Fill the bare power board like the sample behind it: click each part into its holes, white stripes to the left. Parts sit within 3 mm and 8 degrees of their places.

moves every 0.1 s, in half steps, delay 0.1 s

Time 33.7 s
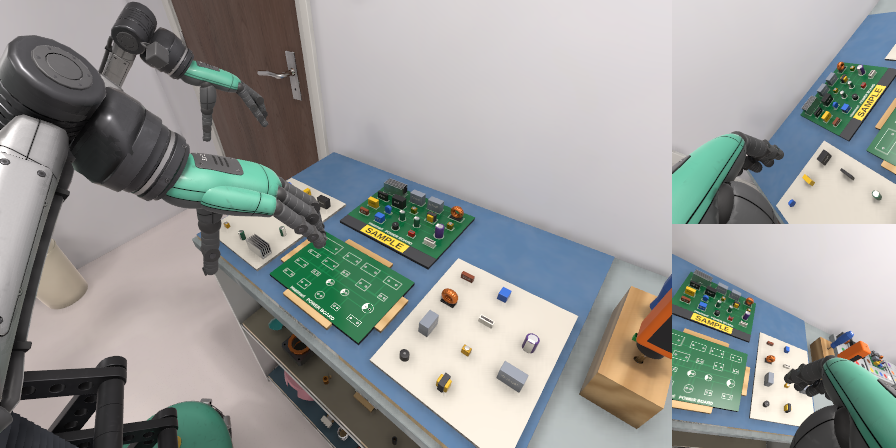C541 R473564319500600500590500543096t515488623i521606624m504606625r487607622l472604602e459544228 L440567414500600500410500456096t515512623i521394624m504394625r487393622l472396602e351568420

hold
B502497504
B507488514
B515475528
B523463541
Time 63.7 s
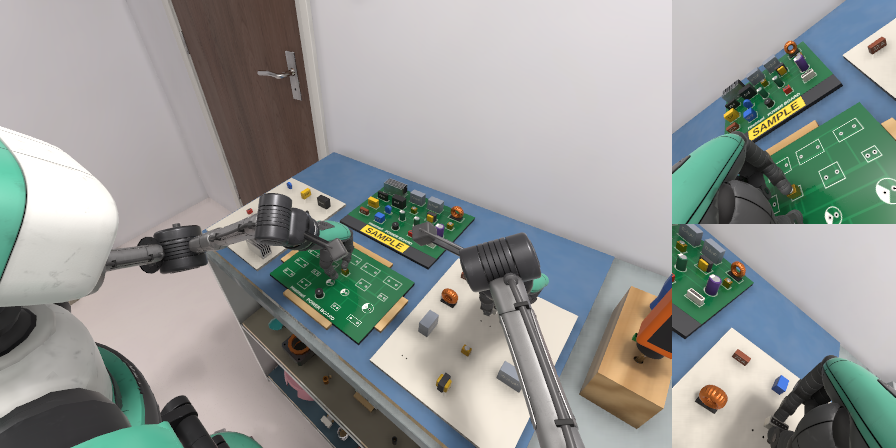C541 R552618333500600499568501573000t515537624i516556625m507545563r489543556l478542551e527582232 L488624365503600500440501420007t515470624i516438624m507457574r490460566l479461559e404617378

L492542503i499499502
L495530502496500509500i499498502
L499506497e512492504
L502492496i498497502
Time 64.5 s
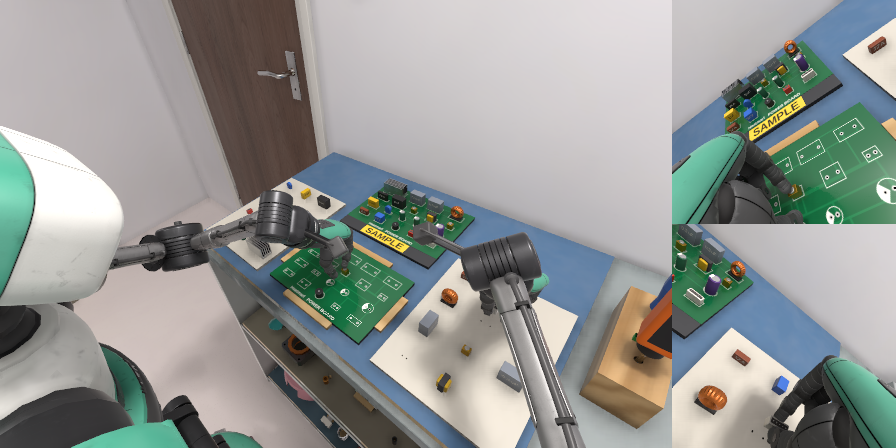C541 R552619334499600499568501573000t515537624i516556625m507545563r489543556l478542551e527582232 L488623365500600498440499420008t515470624i515436627m507457574r490460566l479461560e406616378

hold
R490496502 L495484506500504500500t500502500i500498500
R475490501 L484468514500512500500t500505500i500494500
R453486504 L457464541500534500500
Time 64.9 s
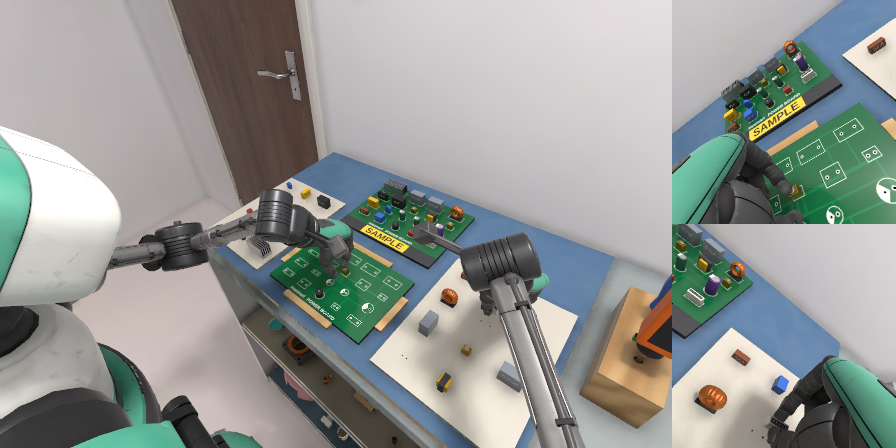C541 R551618334499600499568501573000t515537624i516556625m507545563r489543556l478542551e527582232 L488621366500600498439499421009t515471624i515436625m507456574r490460566l479461560e405615380

R435490505 L430470568499554502500
R418494508 L411482588499568502500
R407498507501502498500e503496513 L406490594498574499500
R405500506 L406498594498576499500
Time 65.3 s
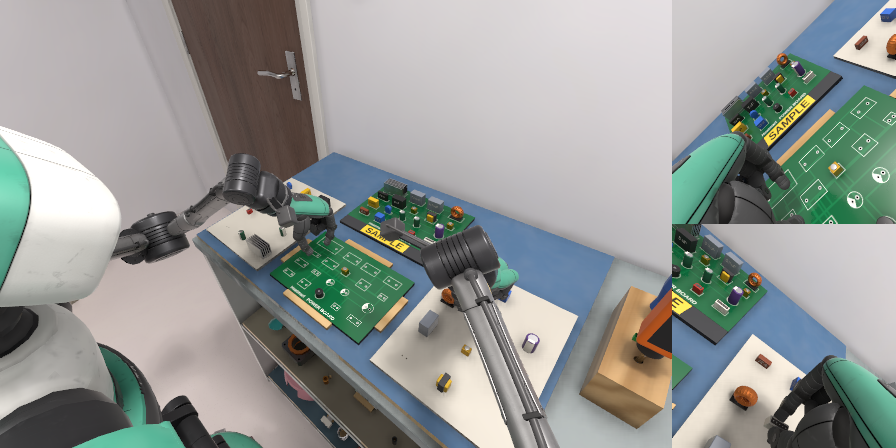C541 R537616335500600499569501573000t515537624i516556625m507545563r489543556l478542551e527582234 L473616380499600499413498451015t515475624i515432625m507456574r490460566l479461560e380613388

R405502506501502498500 L406498594501574498500
R405506506 L408502595501574498500
R404510508501502498500 L407506596500576500500
R405512506 L407508596500576500500
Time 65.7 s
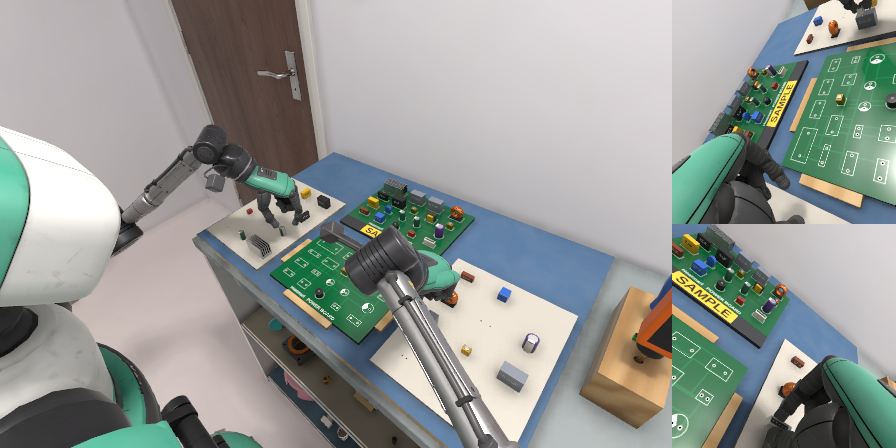C541 R517617336502600500570499572000t515537624i516556625m507545563r489543556l478542551e528583240 L454616400499600500400499502015t515475624i515432625m507456574r490460566l479461560e358608389

R407516507501502498500 L408510595500574500500
R419522506e503510553 L411516592500574500500
R433526504503500499500 L418522584500570500500
R459526502 L441528560502550501500
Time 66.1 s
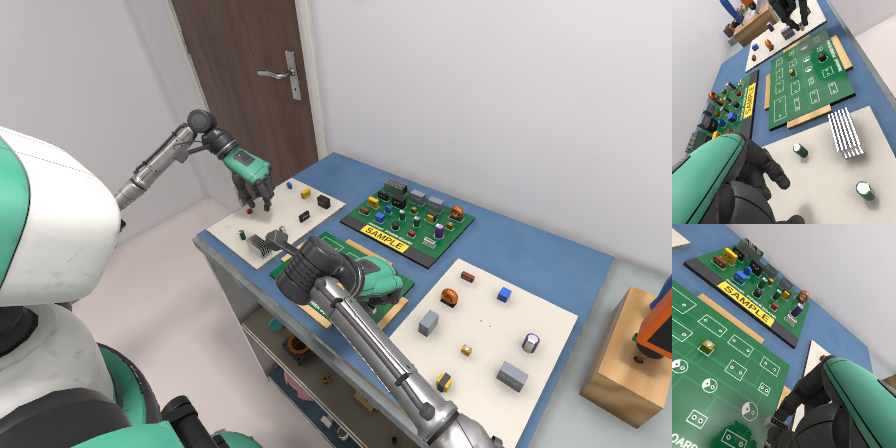C541 R500621338503600501571497571000t515537624i516556625m507545563r489543556l478542551e529585251 L435619419500600500415500552015t515475624i515432625m507456574r490460566l479461560e357604390

R480524499500500500500 L466530532501530503500e503482508
R496514500 L487520512
hold
hold
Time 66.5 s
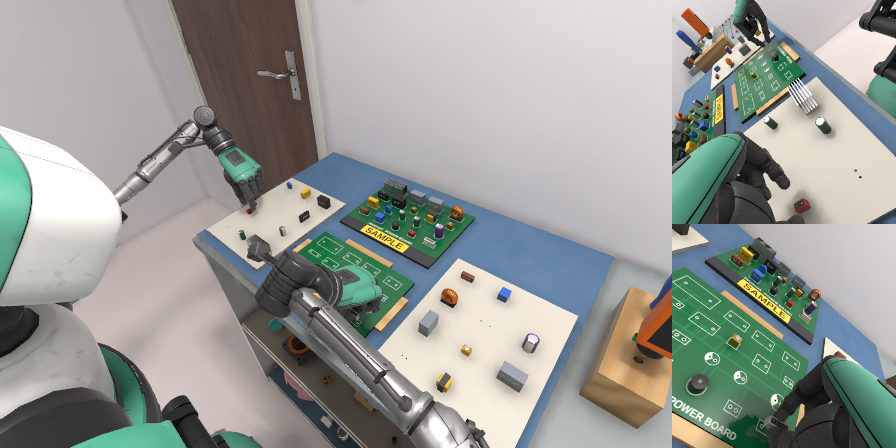C541 R496625338503600502571496571000t515537624i516556625m507545563r489543556l478542551e528587253 L428623425499600500426500567015t515475624i515432625m507456574r490460566l479461560e357602391

hold
R501502498503504499500 L499510497503502499500t500495500i500505500
R499506497505508498500 L497520496
R499508497505508498500 L497524496i500505500
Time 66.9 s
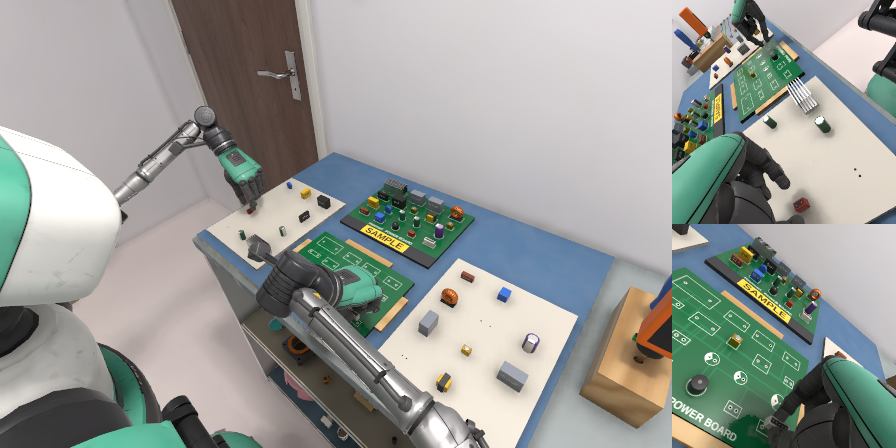C541 R496625338504600503572495569000t515537624i516556625m507545563r489543556l478542551e528588252 L428625425499600501427499568012t515473624i515433626m507457574r490460566l479461560e356603391

R498506499 L498518499t500496500i500505500
R500506500 Lt500497500i500505500
R500506500 L500502500t500497500i500505500
R500506500t503513496 Lt500496500i501506500
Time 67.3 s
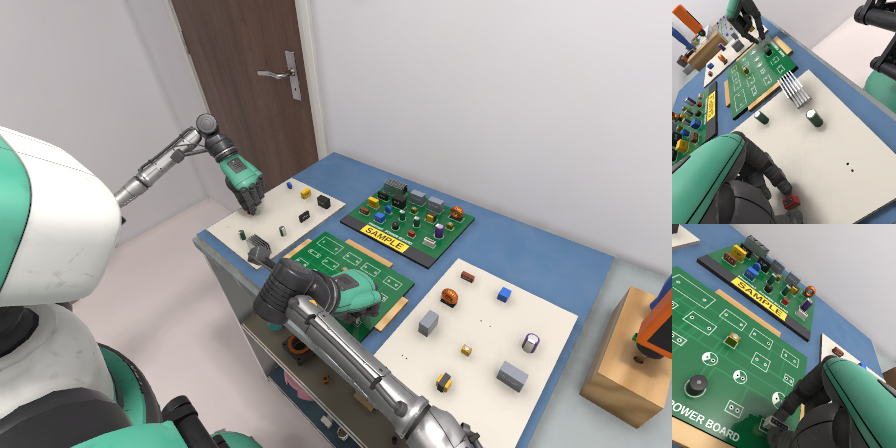C541 R496627338505600505574493567000t515537624i516556625m507545563r489543556l478542551e528589252 L428628425499600501427499568005t515468624i515439626m507457574r490460566l479461560e356603390

R500506500 Lt500496500i501506500
Lt500496500i501506500
R500502500 Lt500496500i501507499
Lt500497499i501506498
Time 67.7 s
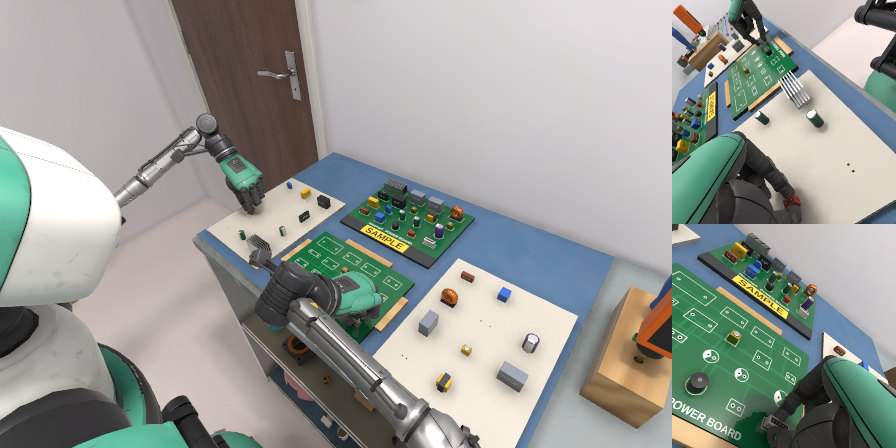C541 R496628338505600505574493567000t516538624i516556625m507545563r489543556l478542551e528589252 L428628425499600501427499568000t515465625i516443627m507457574r490460566l479461560e356603390

Lt501492497i502510496m500500498r500500498l500500498
Rt502510497i502491497 Lt501487495i502513494m500500497r500500497
Rt500503499i500497499 L500492500i502513495m500500497l501500497
Rt500499500i500501500 L499482502t502487496i502513495m500500497r500500497l501499497
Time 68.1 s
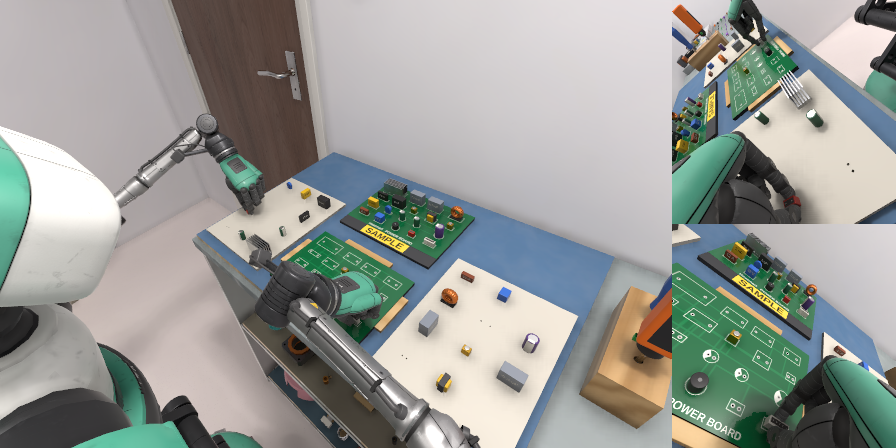C541 R496628338505600505574493567000t516537624i517557625m507545563r489543556l478542551e528589252 L428628425499600501427499568000t515464624i516445625m507456572r490460564l479461558e356603390

R500498500t500499500i499501500 L499468502t502487496m500500497r500500497
Rt500498500i500502500 L500462500m500500497l500500498
Rt500496500i499503500m500500501r500500501 L501464498t501490497i502511496m500500497r500500497l500500498
R498496499t500495500i499504500 L501472498
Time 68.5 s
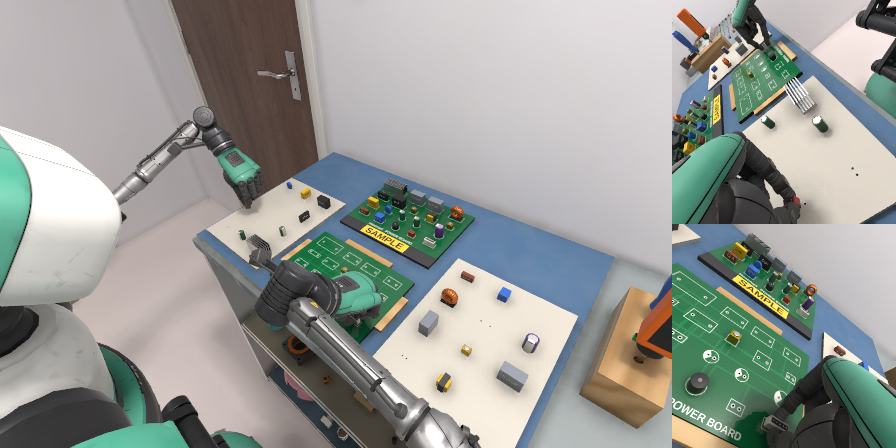C541 R496628338504600505574494567001t515536625i516558626m507545562r489543556l478542551e528589252 L428622425500600501427499568000t515462624i517447625m507456569r490460561l479460555e357601391

R498490499m500500502r500499502l500499501 L498484499m500500497r500499497l500499498
R498482499i500502500m500499506l501498505
R496480496m500499504r501497504l500499503 Lm500500497r500499498l500499498
R493484492m500499507r501498506l501498505 L500500500
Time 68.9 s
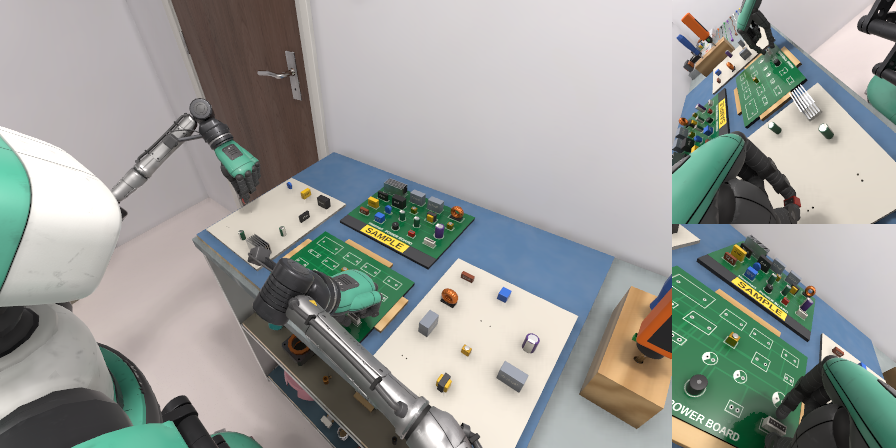C541 R495625338504600505574494567007t515531625i515562626m507544566r490542558l478540554e528588253 L428619425499600501427499568000t514464624i517446626m507456565r490459558l479460553e357601392

R488492487l500499504
R487498487m499500505r500500504 Lt503487496m500499498r499499499l500499499
R491502491l500500502
R496506496m500500502r500500502
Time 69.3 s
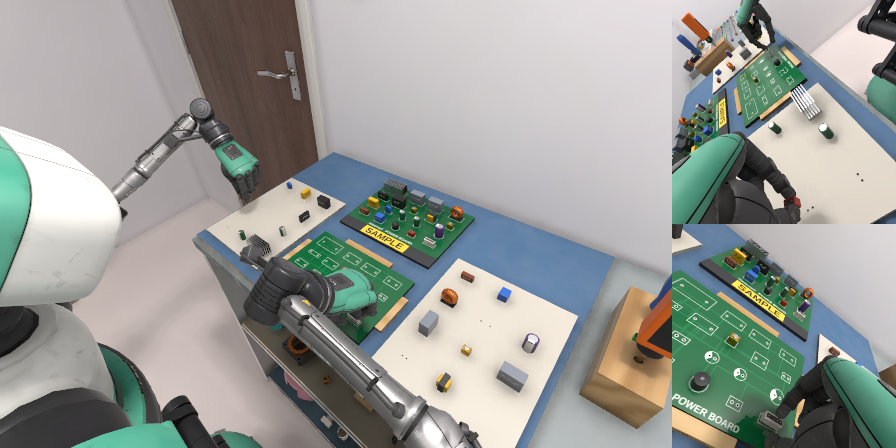C541 R493624336505600505573493568007t515531625i516562626m506544572r490540564l478539558e528588252 L428619425499600501427499568000t514464624i517446626m507456563r490459557l478459551e358601392

R499516497l501500501 Lr500498499
R501524498m500500501
R503528495497500501500
R501534494
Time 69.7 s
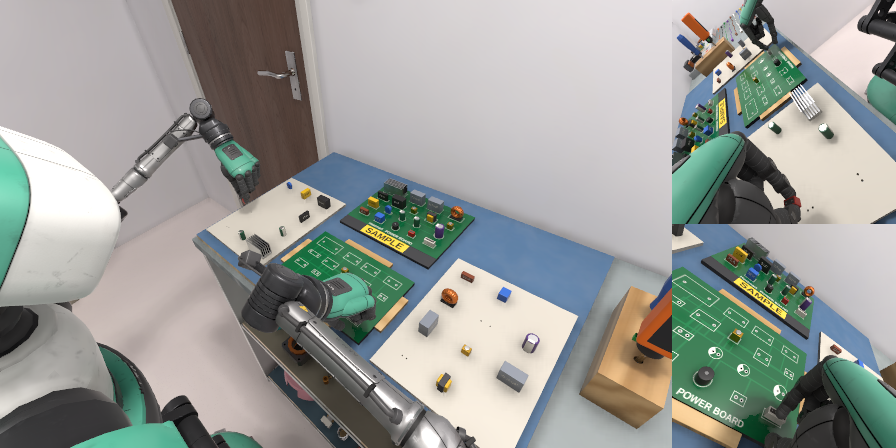C541 R493626336505600506574492567006t515531625i516561625m506544574r491540566l479539559e528589252 L428619425500600501427499568000t515464624i517446626m507455562r490457556l478458551e358601392

R501536494i499502501
R501532494i499503501
R497514496e502496505
R498494499i499504502
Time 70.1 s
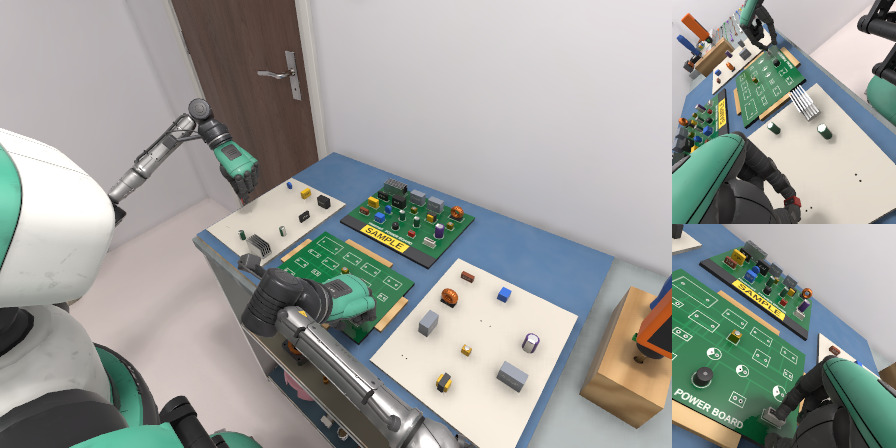C541 R493626335506600507573491567006t515531625i516561624m506544574r491540566l479539559e528589251 L428619425500600501427499568000t515464624i517446626m507455562r490457556l478458551e358601392

R499492502
R499492502i499502501
R498496499i500499500
Ri500498499
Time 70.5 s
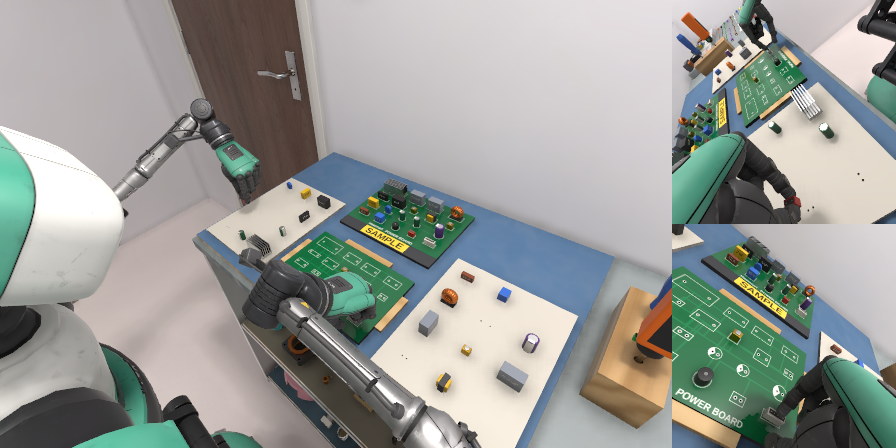C541 R493625336504600504574494568008t515531625i515564626m506544574r491540566l479539559e528588253 L428619425499600501427499568000t515464624i517446626m507455562r490457556l478458551e358601392

R500498500t499498500i500500499 L502500496
R500492500t500494500i500505500 L512498486
R501484498i500506500 L523494471500496500500
R509476496 L542490443497484501500
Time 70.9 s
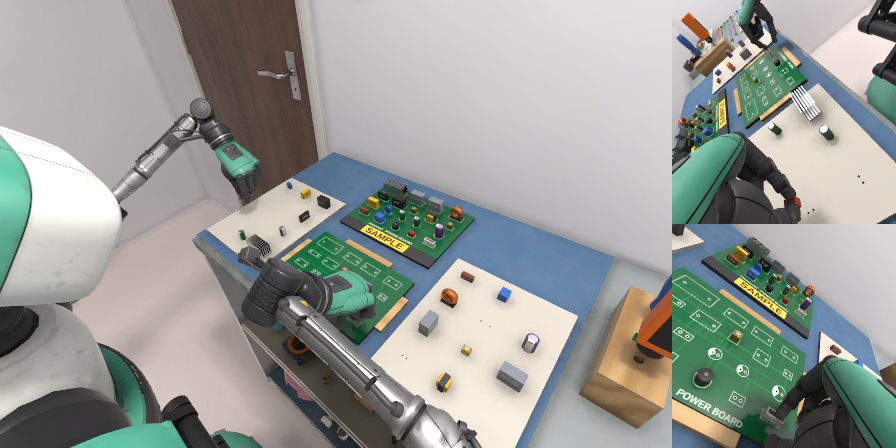C541 R493623336504600504574494567012t515528625i515565626m506544574r491540566l479539559e528587253 L430619423499600501426499568000t515464624i517446626m507455562r490457556l478458551e358601392

R521470493499500502500t500498500 L559490418497470501500
R542472488499498502500 L570494401498456499500t504487496
R560480483497496501500 L574498396498444499500
R572492478496496503500 L574500396498438499500
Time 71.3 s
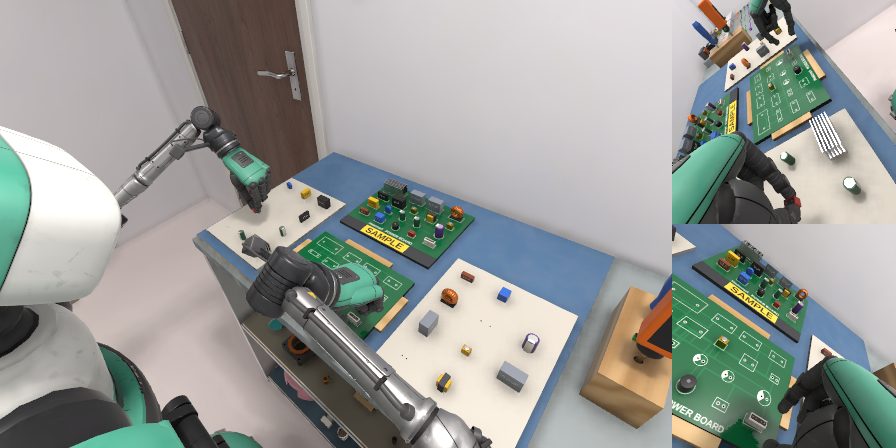C541 R499618334503600503573495568016t515525625i515568625m506544574r491540566l479539559e529584245 L442617407499600500412499548000t515464624i517446626m507455562r490457556l478458551e356605389

R576498478496496503500 L574500396498434499500
R577502476 L575502395496430498500
R577506476499496502500e485484436 L575504395496430498500
R577510476499496502500e484484438 L574506396498428499500
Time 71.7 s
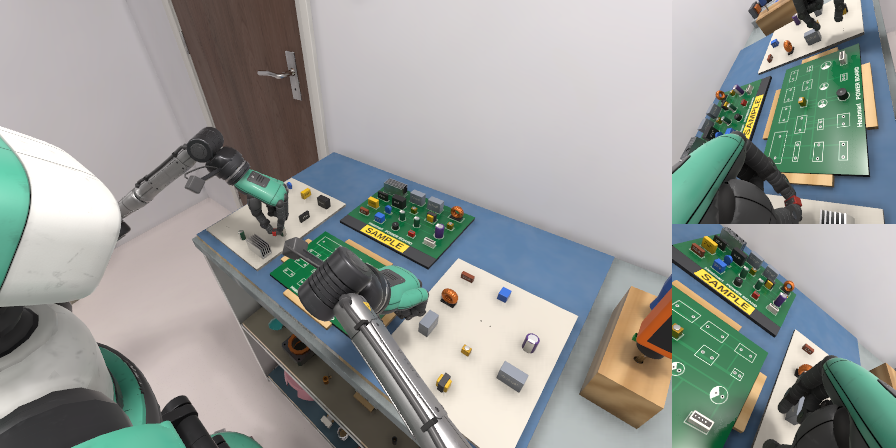C541 R514618329502600501571498570016t515525625i515568625m506544574r491540566l479539559e527582230 L458617386499600498400499502000t516464625i517446626m507455562r490457556l478458551e362609389

R576510478499496502500 L575506399498426499500
R574512477497498501500 L577506400499424497500
R572512478497498501500 L576510402501424498500
R561514481 L571514408501428498500
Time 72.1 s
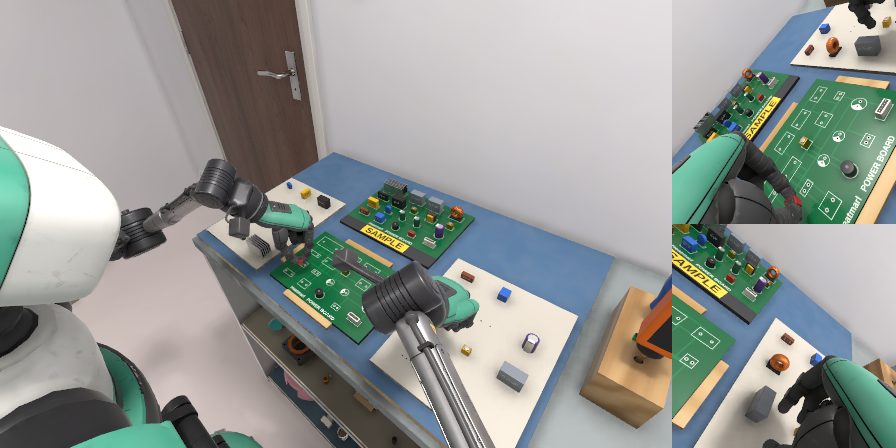C541 R530620324500600499570500572016t515525625i515568625m506544574r491540566l479539559e524580221 L473619365501600497413500451000t516464625i517446626m507455562r490457556l478458551e390614386

R550512485 L564516416501434498500e632482461
R535510488 L547522438501450498500e591456483
R521508493 L526526466501468498500e548460497
R510506498 L509522487500484500500e518484500
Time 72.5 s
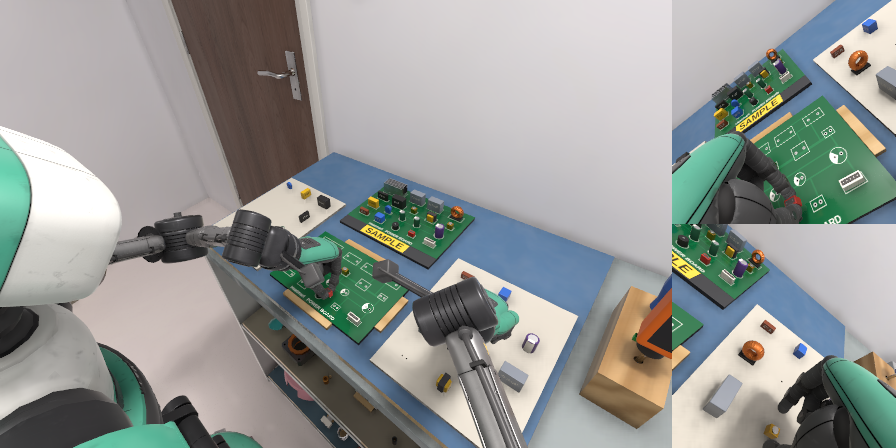C541 R540623321500600499569501572016t515525625i515568625m506544574r491540566l479539559e522580218 L485623349503600499439501420000t516464625i517446626m507455562r490457556l478458551e410609381

L502510496
hold
hold
hold
hold
